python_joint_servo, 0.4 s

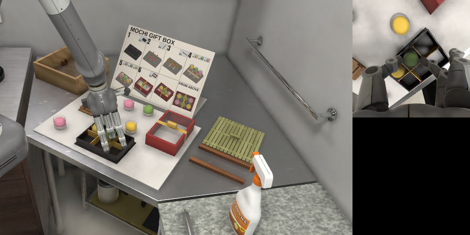R joints -17 32 -32 134 38 15 80, 462 -128 66, 13 -16 -98, -69 -72 3, 44, tips 0 -35 176, 30 101 174, 0 32 178, -30 94 176. Torso joints 844. Camera -260 -666 845, 73 29 -62, 45 -88 12
arm.servo_j([-0.294, 0.551, -0.562, 2.338, 0.662, 0.258, 1.388])
arm.gripper.move(0.044)
arm.move_thumb(0.000, -0.035, 0.176)
arm.move_index(0.030, 0.101, 0.174)
arm.move_middle(0.000, 0.032, 0.178)
arm.move_ring(-0.030, 0.094, 0.176)
torso.move(0.844)

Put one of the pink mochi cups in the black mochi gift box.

arm.servo_j([-0.369, 0.521, -0.648, 2.341, 0.604, 0.315, 1.414])
arm.gripper.move(0.054)
arm.move_thumb(0.000, -0.039, 0.176)
arm.move_index(0.030, 0.117, 0.163)
arm.move_middle(0.000, 0.037, 0.178)
arm.move_ring(-0.030, 0.114, 0.165)
